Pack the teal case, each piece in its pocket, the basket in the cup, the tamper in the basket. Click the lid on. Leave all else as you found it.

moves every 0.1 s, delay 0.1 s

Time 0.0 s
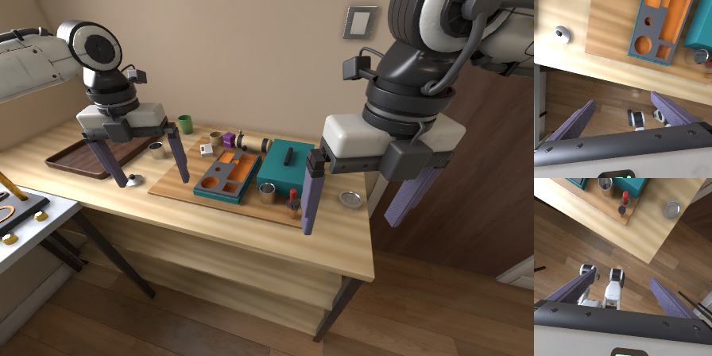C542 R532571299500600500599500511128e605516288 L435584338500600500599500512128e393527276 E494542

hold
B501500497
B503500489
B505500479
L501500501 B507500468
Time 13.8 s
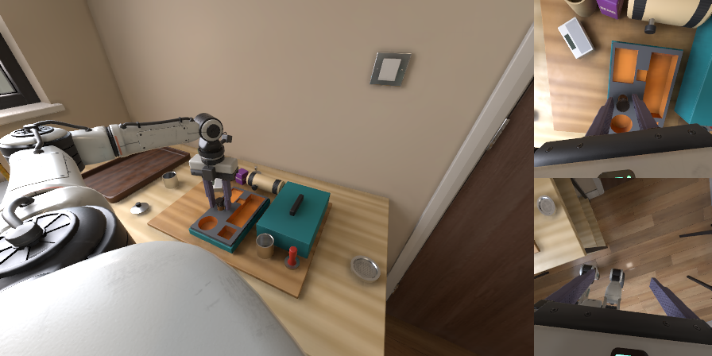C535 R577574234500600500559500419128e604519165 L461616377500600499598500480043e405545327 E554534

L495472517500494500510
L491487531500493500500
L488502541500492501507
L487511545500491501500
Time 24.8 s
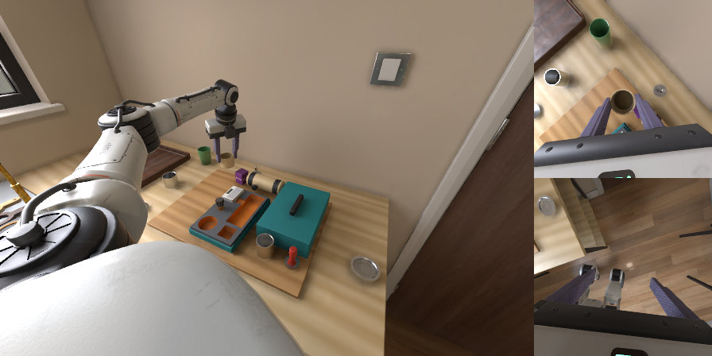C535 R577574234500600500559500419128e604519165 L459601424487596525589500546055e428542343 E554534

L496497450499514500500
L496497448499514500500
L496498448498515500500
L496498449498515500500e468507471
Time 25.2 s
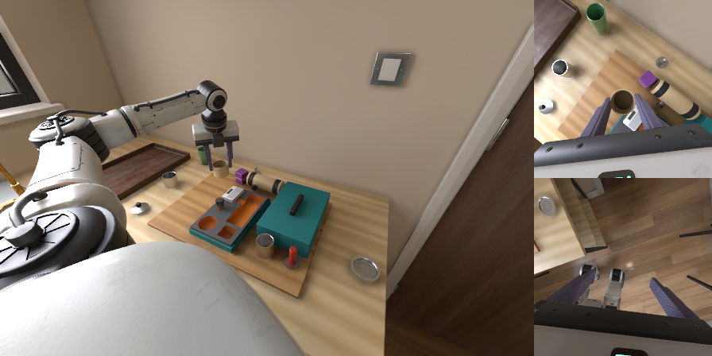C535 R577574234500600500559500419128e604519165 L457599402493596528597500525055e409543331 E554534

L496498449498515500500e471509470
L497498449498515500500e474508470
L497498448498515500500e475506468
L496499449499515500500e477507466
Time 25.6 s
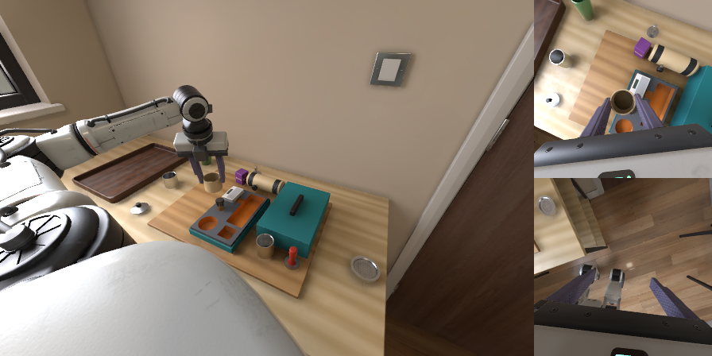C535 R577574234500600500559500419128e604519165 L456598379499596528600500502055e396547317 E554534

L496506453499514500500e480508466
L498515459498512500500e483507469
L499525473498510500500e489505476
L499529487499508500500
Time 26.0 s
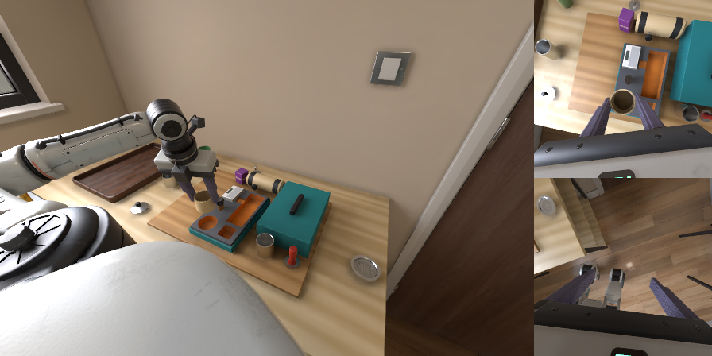C535 R577574234500600500559500419128e604519165 L454604362504596528599501484055e389550303 E554534

L500524495
L500515498500502500500
L500506500
L500502500
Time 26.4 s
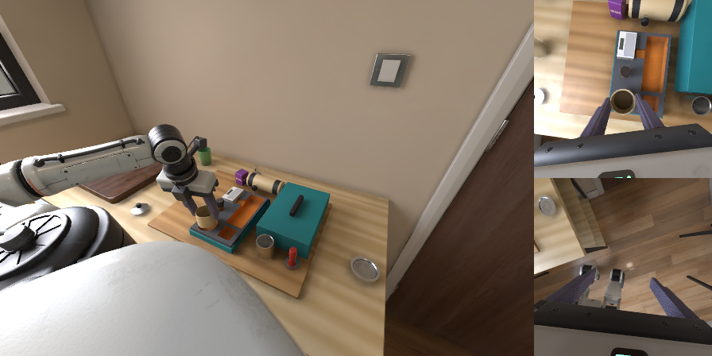C535 R577575234500600500559500419128e604519165 L454612361505596527598500479055e388551301 E554534

hold
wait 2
L500501500
L500503501500500499500
L500504501
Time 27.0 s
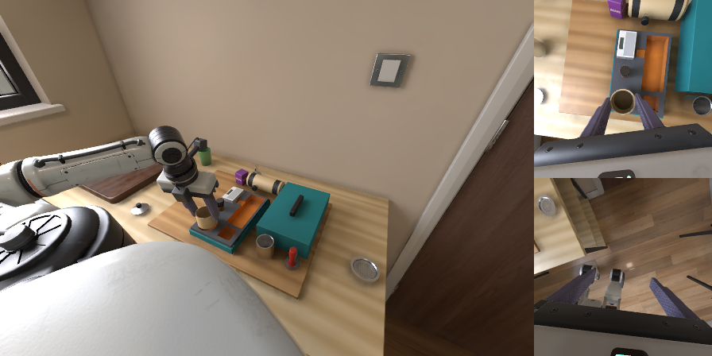C535 R577575234500600500559500419128e604519165 L454613361506596527598500479055e388551301 E554534

L500505500
L500505500
L500505500
L500505500
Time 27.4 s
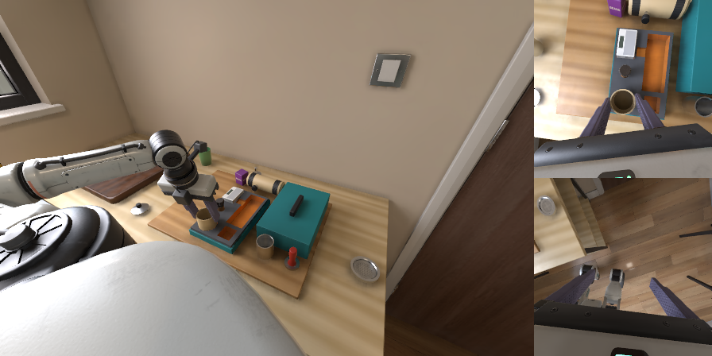C535 R577575234500600500559500419128e604519165 L454615361506596527598500479055e388550300 E554534

L500505500
L500505500
L500505500
L500505500
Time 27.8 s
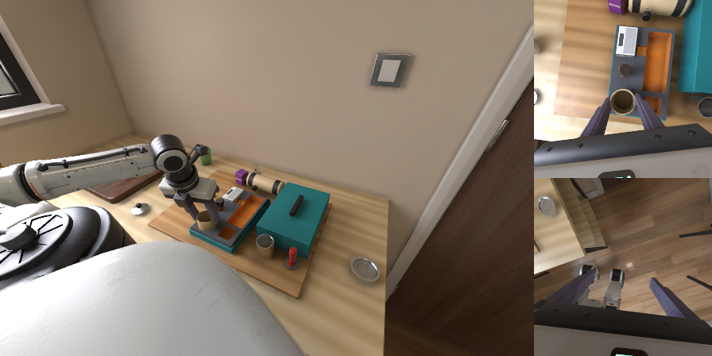C535 R577575234500600500559500419128e604519165 L454617361506596527598500479055e388550300 E554534

L500506500
L500506500
L500505500
L500503500
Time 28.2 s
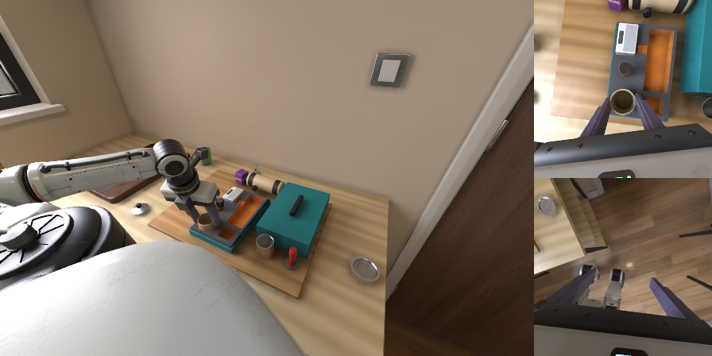C535 R577575234500600500559500419128e604519165 L454620361506596527598500479055e388550301 E554534

hold
L500501499
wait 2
L500501500499500500516
Le500503501
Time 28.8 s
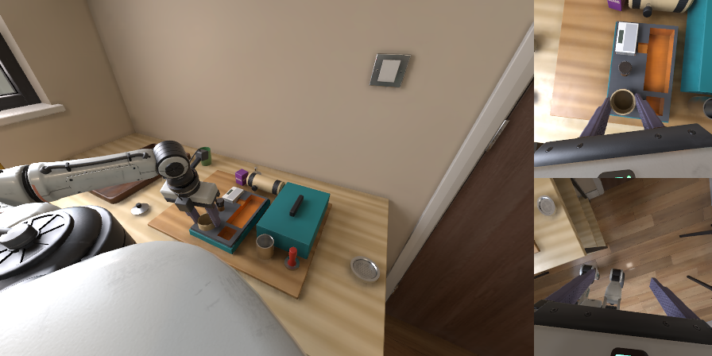C535 R577575234500600500559500419128e604519165 L454620361506596527598500479055e388550301 E554534

hold
hold
hold
hold
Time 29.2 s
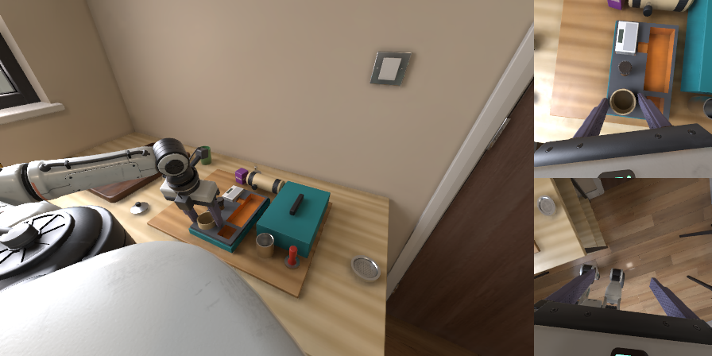C535 R577573234500600500559500419128e604519165 L454619361506596527598500479071e388549301 E554534

L501496500
L501489500
L506481497498500500500
L516474492496500501500
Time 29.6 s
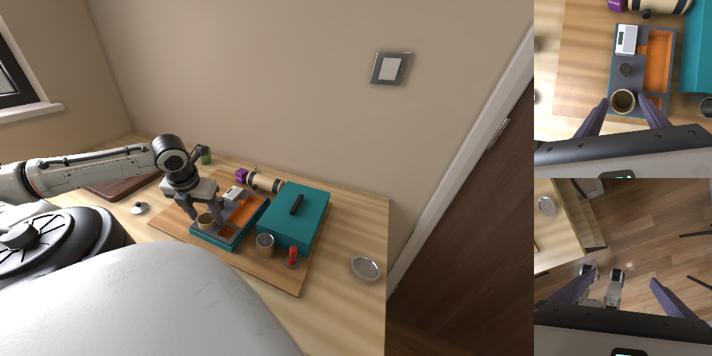C535 R577573234500600500559500419128e604519165 L455614360506597525598499479071e389549302 E554534

L528477487494500502500e515498532
L538488482493500502500e523498541
L544497480492500502503
L546502479492500502500
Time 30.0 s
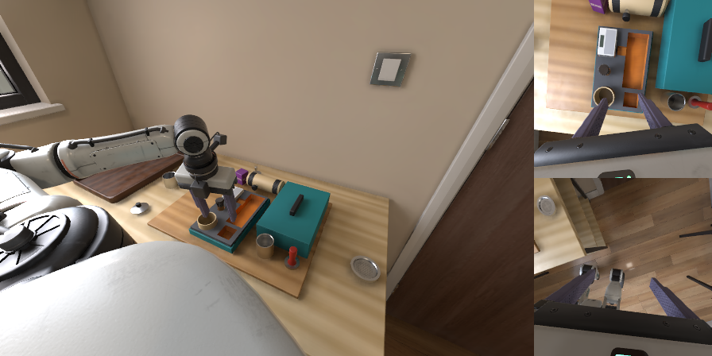C535 R577574234500600500559500419128e604519165 L471608353503599515598500479071e398548319 E554534

L546503479492499501500
L546503479492500501500
L543503481493500501500
L536504483495500501500
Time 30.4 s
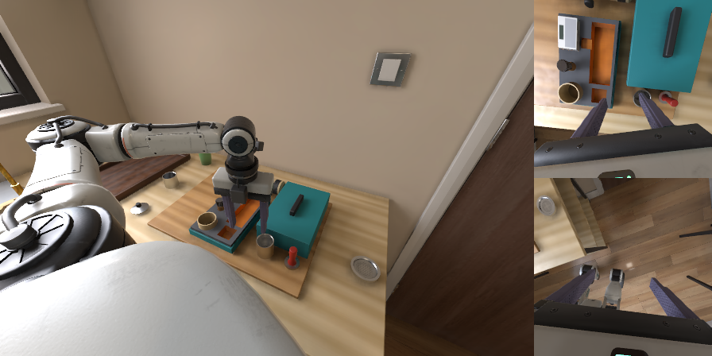C535 R577574234500600500559500419128e604519165 L491610344500600504598501480074e416543337 E554534

L525505488496500500500
L513508494
L505507498
L501503500
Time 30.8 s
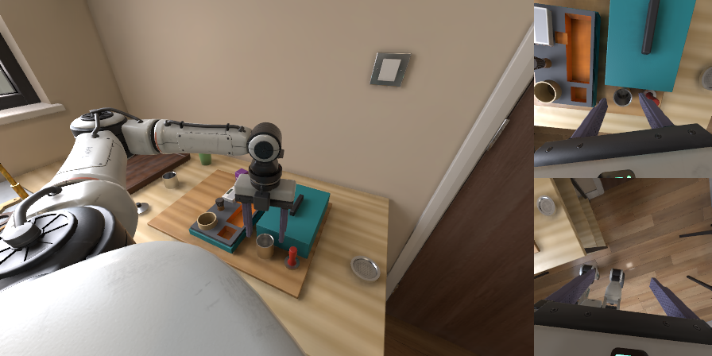C535 R577574234500600500559500419128e604519165 L498613341500600500598500480074e424543341 E554534

hold
hold
L500506499499501500500
L499512498499501500488
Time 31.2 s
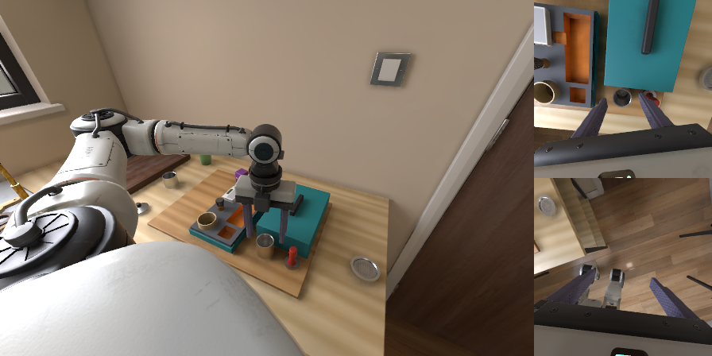C535 R577574234500600500559500419128e604519165 L499614341500600500598500479074e423543341 E554534

L499513499
L500511500
L500506500
hold
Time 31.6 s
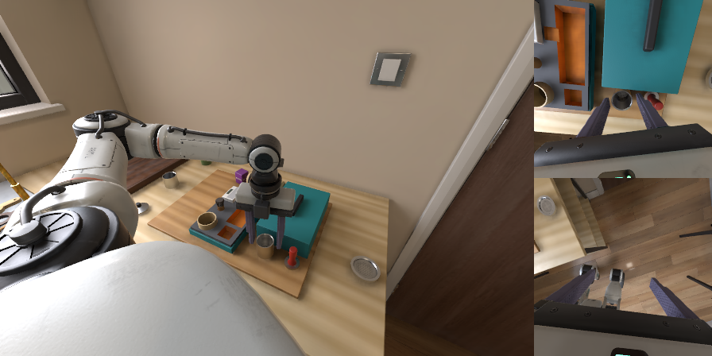C535 R577574234500600500559500419128e604519165 L498618340500600500598500479062e424543341 E554534

hold
L500500500500500500480
hold
L500500500500500500491
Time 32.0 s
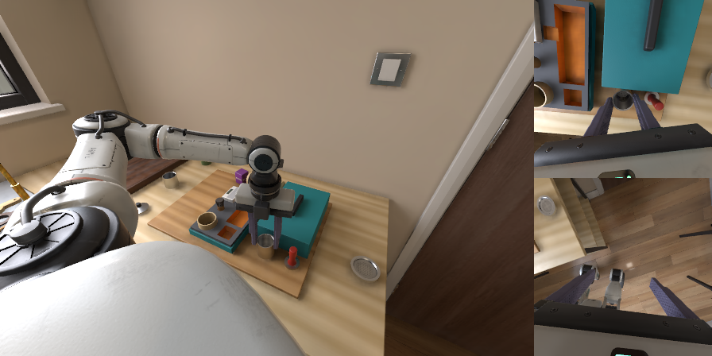C535 R577574234500600500559500419128e604519165 L498618340500600500598500479046e423543341 E554534

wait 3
L500492500
L500482500
L500470500
L498462501
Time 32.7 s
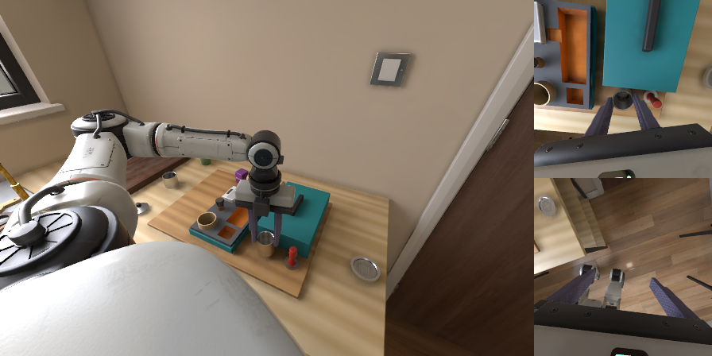C535 R577574234500600500559500419128e604519165 L498613340500600500598500479046e423543341 E554534

L489465505
L477473511
L465484517
L456493521e466510474
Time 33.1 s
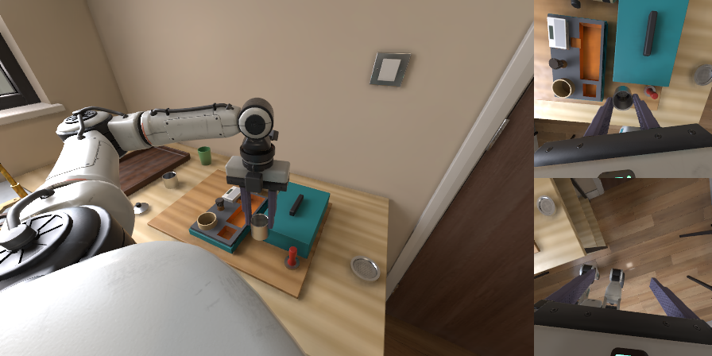C535 R577574234500600500559500419128e604519165 L491599344500600500598499479046e415543336 E554534

L452498522e468512472
L452499522e472511473
L453498522e476510474
L455499522e478505475
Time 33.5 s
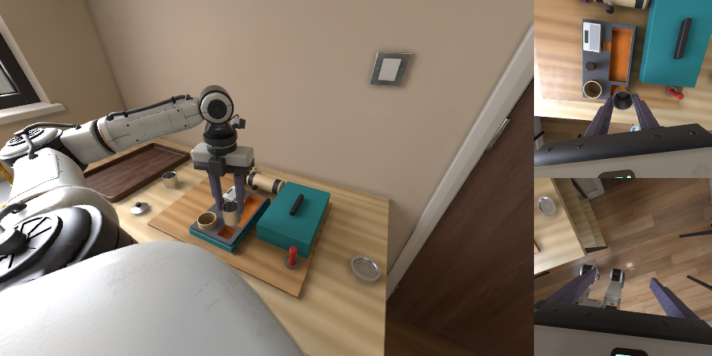C535 R577574234500600500559500419128e604519165 L470597353501600499598499479046e401548323 E554534

L462506518500499501500e484498480
L471512513
L484514508
L494512503501500500500
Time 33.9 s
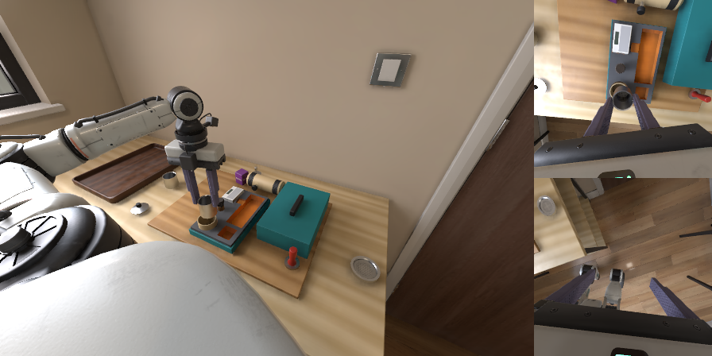C535 R577574234500600500559500419128e604519165 L455601360500600499598499480046e396548316 E554534

L499506501
hold
L501500500
hold
hold
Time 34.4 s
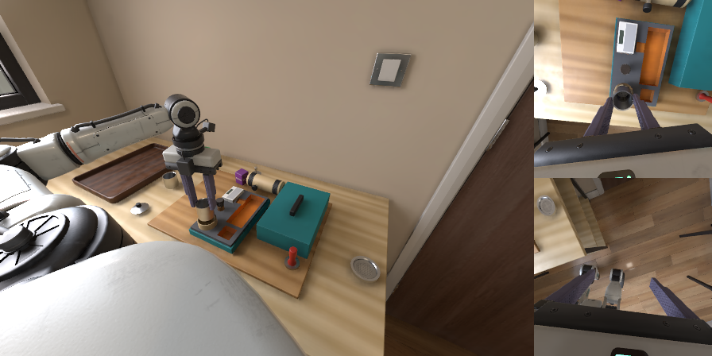C535 R577574234500600500559500419128e604519165 L454604361500600500598500480046e395548315 E554534

hold
L500501499
L501503499
L501505499
L500505500
L499505500
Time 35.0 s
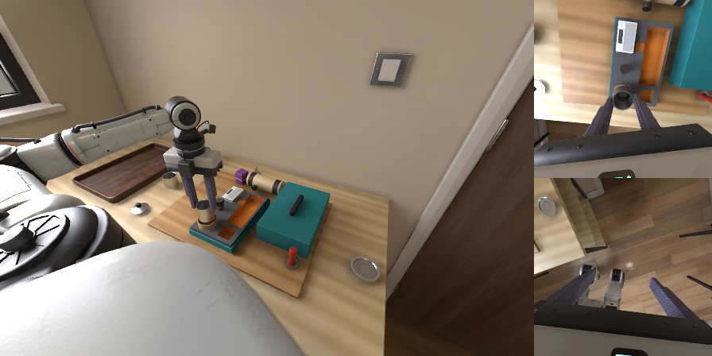C535 R577574234500600500559500419128e604519165 L454605360500600500598500480046e395548315 E554534

L500505500
L500505500
L500505500
L500505500
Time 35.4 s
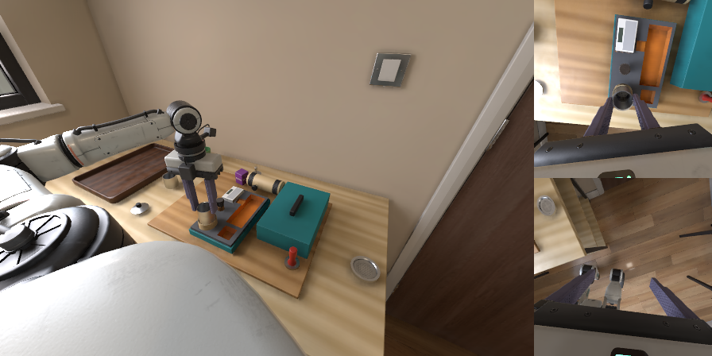C535 R577574234500600500559500419128e604519165 L454607360500600500598500480046e395548315 E554534

L500505500
L500505500
L500504500
L500504500
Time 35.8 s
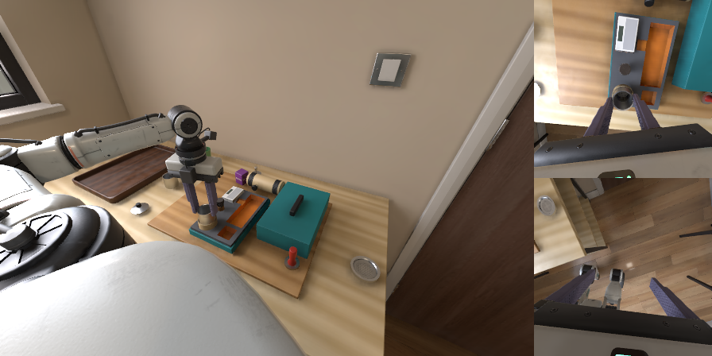C535 R577574234500600500559500419128e604519165 L454610360500600500598500480046e395548315 E554534

L500505500
L500505500
L500505500
L500505500
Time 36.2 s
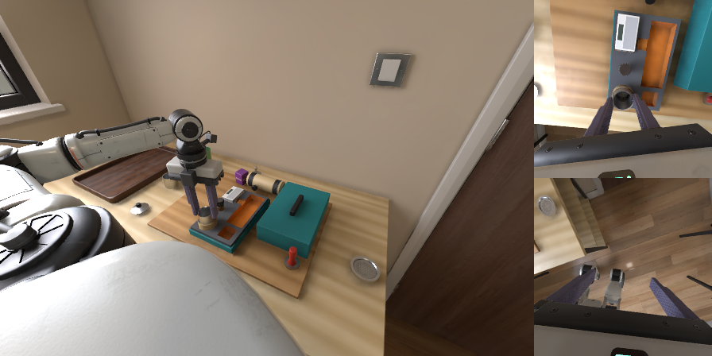C535 R577574234500600500559500419128e604519165 L454612360500600500598500480046e395547314 E554534

L500505500
L500504500
L500504500
L500505500
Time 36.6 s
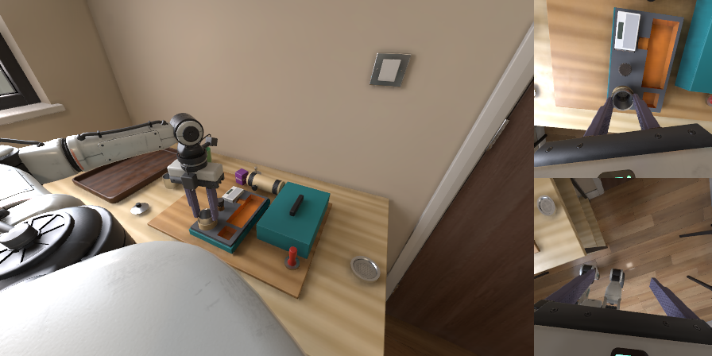C535 R577574234500600500559500419128e604519165 L454614360500600500598500480046e395547314 E554534

L500505500
L500504500
hold
hold
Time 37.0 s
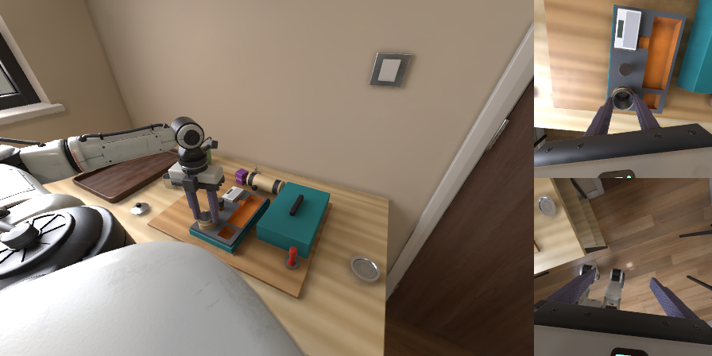C535 R577574234500600500559500419128e604519165 L454616360500600500598500480046e395547314 E554534

L500500500
hold
hold
hold
L500500500500500500516
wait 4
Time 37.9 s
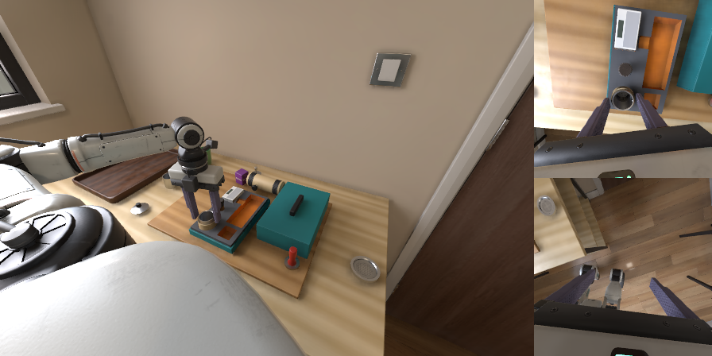C535 R577574234500600500559500419128e604519165 L454616360500600500598500480062e395547314 E554534

hold
L501497500
L502490499
L509485496500500500497
L522483489
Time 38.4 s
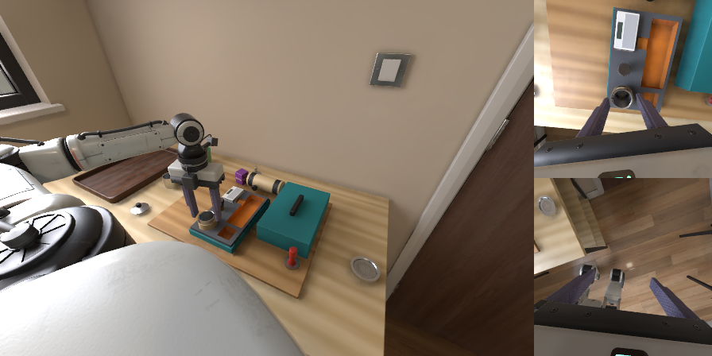C535 R577574234500600500559500419128e604519165 L456612360500600500598500480062e395547315 E554534

L535486483
L544493480
L548499478500500500495
L549500477
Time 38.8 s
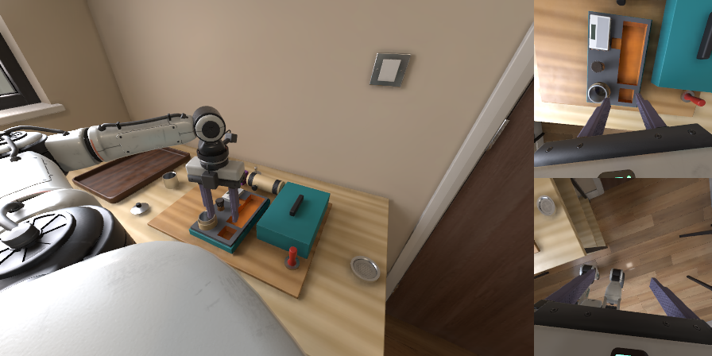C535 R577574234500600500559500419128e604519165 L474608351499600500598501480054e404545326 E554534

L549500477499500499497
L549500477
L549500477500500500497
L549499477
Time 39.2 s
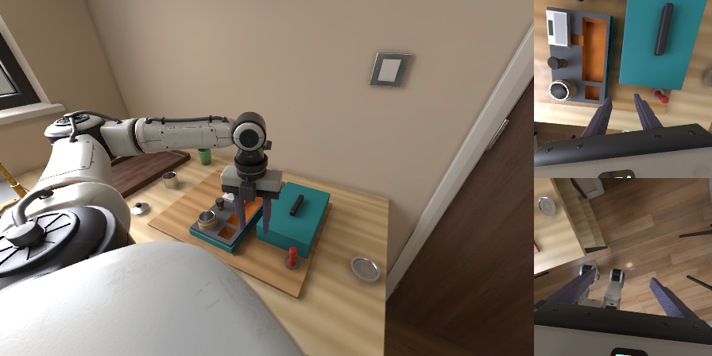C535 R577574234500600500559500419128e604519165 L496608341499600500598501480048e422543340 E554534

L547500478e548493521
L541501481e542493516
L532503486e533495510
L518507491
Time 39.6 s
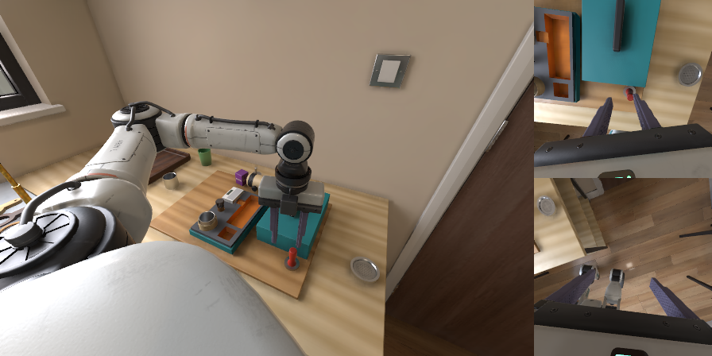C535 R577575234500600500559500419128e604519165 L514609333499600500598501480048e442540348 E554534

L507508496500500499497
L502505499
hold
hold
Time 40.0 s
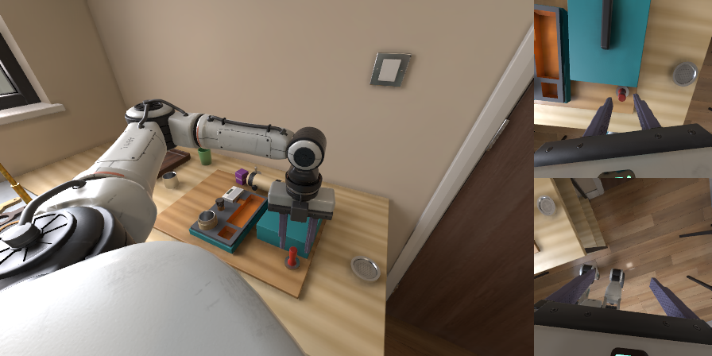C535 R577574234500600500559500419128e604519165 L517611332500600500598500480045e444540349 E554534

hold
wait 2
L498507500500501500500
L497513501500501500489
L498514501
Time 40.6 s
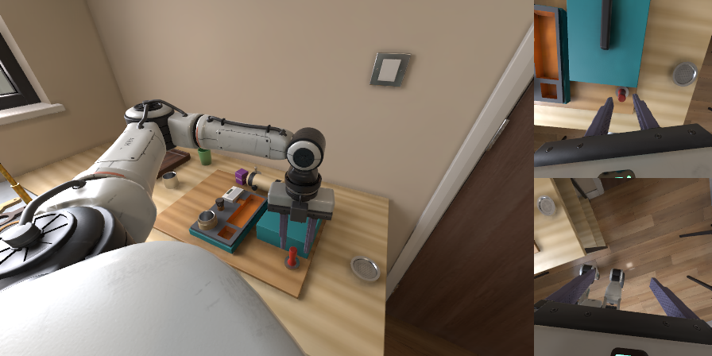C535 R577574234500600500559500419128e604519165 L516613332500600500598500479045e443541348 E554534

L499511500
L500507500
L500502500
hold
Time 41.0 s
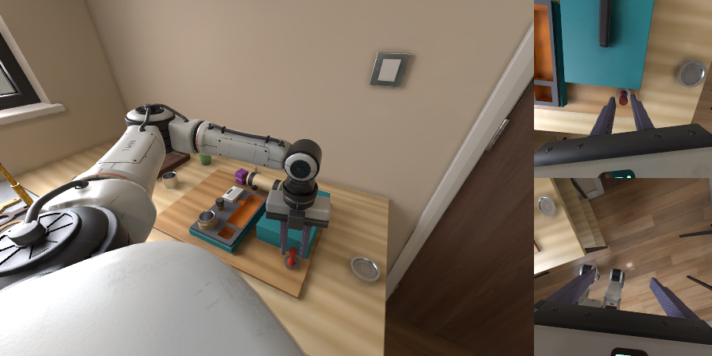C535 R577574234500600500559500419128e604519165 L516617332500600500598500479034e443542348 E554534

L500499500500500499479
hold
hold
L500500500500500500492
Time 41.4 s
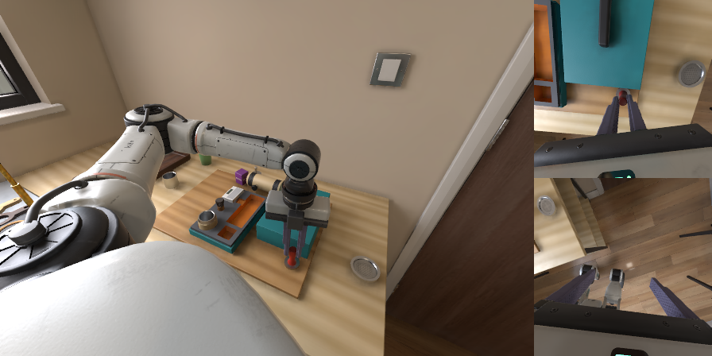C535 R577574234500600500559500419128e604519165 L516617332501600500598499479018e442542348 E554534

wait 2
L500493500500498500500
L497484502500496500500
L488475506500493500500
L477470510499490501500
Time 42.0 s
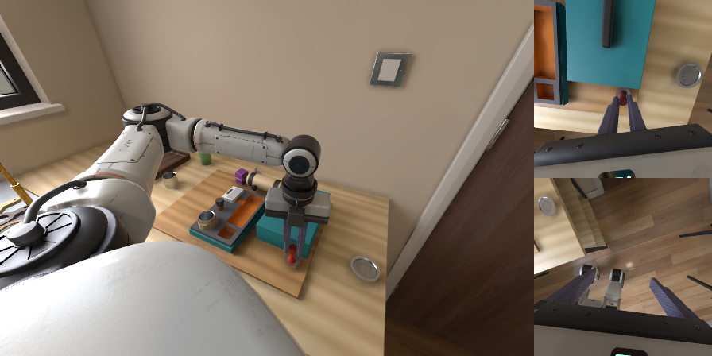C535 R577574234500600500559500419128e604519165 L514612332501600500599499483018e439541347 E554534

L466475515499487501500
L459484519500486500500
L456489521500485500500
L455490521500484501500
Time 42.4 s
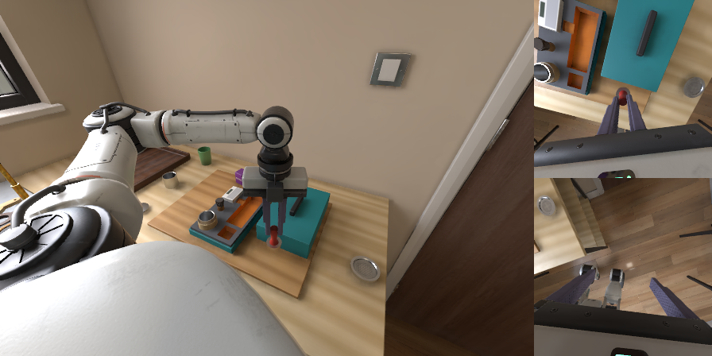C535 R577574234500600500559500419128e604519165 L499602340501600500600499504018e421542339 E554534

L455490521500484501500
L456490521500484501500
L456490522501484501500e473509475
L455491522501484501500e475511475
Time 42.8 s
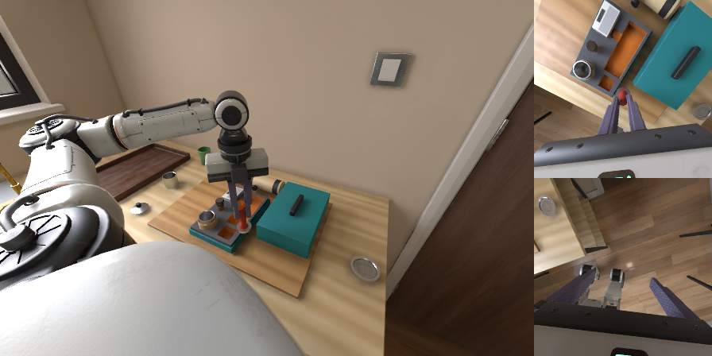C535 R577574234500600500559500419128e604519165 L479598349501600499596499528018e406545328 E554534

L456491520500485500500
L459492519500487501500e483500480
L466500516500489501500e488497484
L475508512500492501500
